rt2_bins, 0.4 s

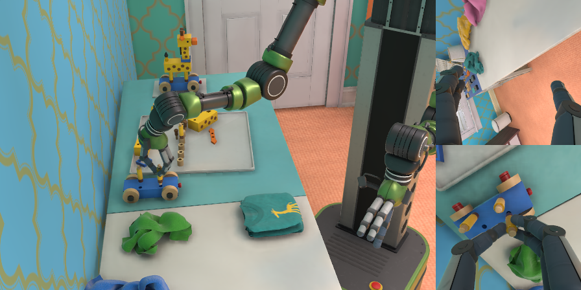R 621 -450 102, -1 3 -100, -29 96 3, 4, tips 0 -10 144, 12 12 146, -12 11 146. L 600 221 178, 75 0 -66, -66 0 -75, 126, tips 0 75 145, 12 -74 147, -12 -74 147. Base. Camera 1478 479 1029, -65 -52 -56, -61 79 -4

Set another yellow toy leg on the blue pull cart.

0 128 128 121 128 128 128 255 128 128 129 128 126 127 128 128 128 128 128 128 128 128 128 0 128 128 128 128 128 128 128 128 128 128 128 128
